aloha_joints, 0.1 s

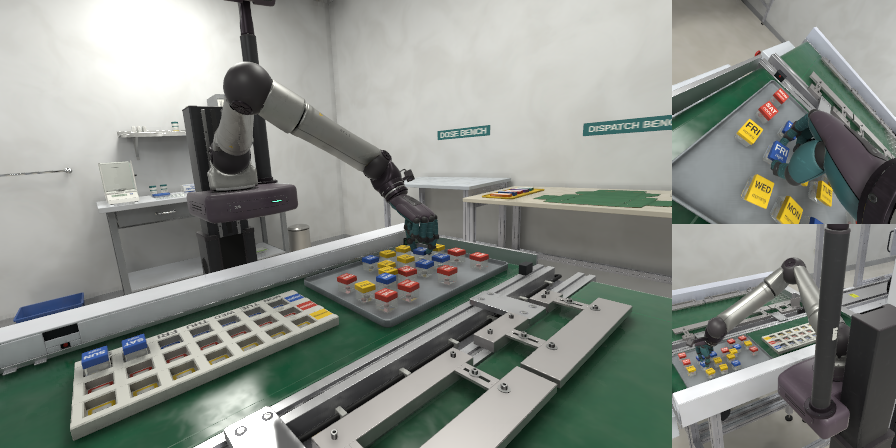R joints 10 70 62 101 -117 57 98, 540 276 44, 0 0 -100, 99 14 0, 14, tips 15 26 124, 16 66 125, 7 44 68, -10 40 61, -21 40 55. Torso joints 751. Base. Camera 1067 -345 286, -80 56 -21, 59 81 -8
[0.169, 1.219, 1.079, 1.768, -2.045, 0.996, 1.707, 0.14, 0.015, 0.026, 0.124, 0.016, 0.066, 0.125, 0.007, 0.044, 0.068, -0.010, 0.040, 0.061, -0.021, 0.040, 0.055, 0.751, 0.000, 0.000, 0.000]

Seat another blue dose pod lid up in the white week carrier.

[0.184, 1.182, 1.112, 1.775, -1.994, 1.006, 1.671, 0.01, 0.016, 0.039, 0.121, 0.017, 0.052, 0.121, 0.007, 0.044, 0.065, -0.010, 0.040, 0.059, -0.021, 0.039, 0.054, 0.751, 0.000, 0.000, 0.000]
